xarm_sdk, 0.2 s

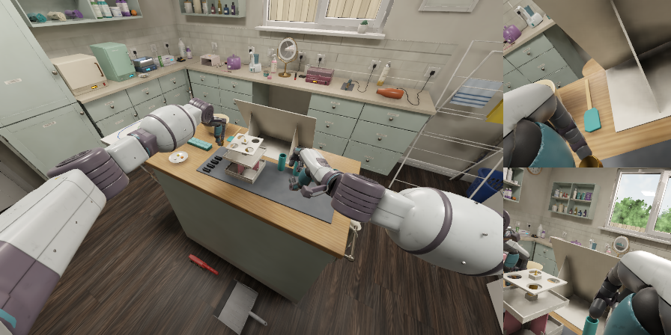R 575 -131 212, 43 36 -83, 90 -8 44, 20, tips 24 30 133, 25 86 135, 9 55 93. L 956 169 81, 0 1 -100, -98 21 0, 10, tips 21 -37 153, 23 -81 155, 9 -54 85. Base. Head 0 43. Camera 133 0 648, 73 0 -68, 0 -100 0
right.set_servo_cartesian([574.9, -130.6, 212.1, 152.2, -21.0, 95.6])
right.set_gripper_position(146)
right.move_thumb(24.1, 29.5, 133.1)
right.move_index(25.2, 86.2, 135.3)
right.move_middle(8.9, 54.6, 92.6)
left.set_servo_cartesian([956.3, 169.2, 81.2, 179.7, 0.4, -101.9])
left.set_gripper_position(74)
left.move_thumb(21.5, -36.8, 152.9)
left.move_index(23.0, -81.1, 154.9)
left.move_middle(8.9, -54.1, 85.1)
base.move(0.0, 0.0, 0.0)
head.move(0.1, 43.0)

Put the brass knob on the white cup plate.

right.set_servo_cartesian([574.6, -130.6, 212.0, 152.2, -21.0, 95.6])
right.move_thumb(23.9, 29.1, 132.8)
right.move_index(25.1, 86.2, 135.3)
right.move_middle(8.9, 54.6, 92.7)
left.set_servo_cartesian([952.2, 165.2, 133.2, 179.5, 0.3, -101.9])
left.set_gripper_position(0)
left.move_thumb(22.2, -45.4, 150.8)
left.move_index(24.1, -71.7, 152.6)
left.move_middle(8.9, -54.2, 81.1)
base.move(0.0, 0.1, 0.0)
